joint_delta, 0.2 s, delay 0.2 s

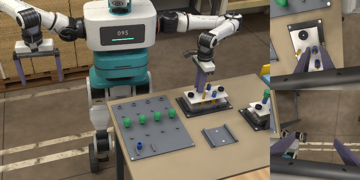R joints -12 126 31 105 -52 95 -150, 370 -348 256, 0 0 -100, 0 -100 0, 128. L joints 83 85 -73 133 -84 98 -35, 308 338 78, 0 0 -100, -99 -10 0, 31. Torso joints 338. Base. Camera 1365 -159 991, -76 14 -64, 17 99 1

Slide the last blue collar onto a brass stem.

L519494521494527529504500 B500500500
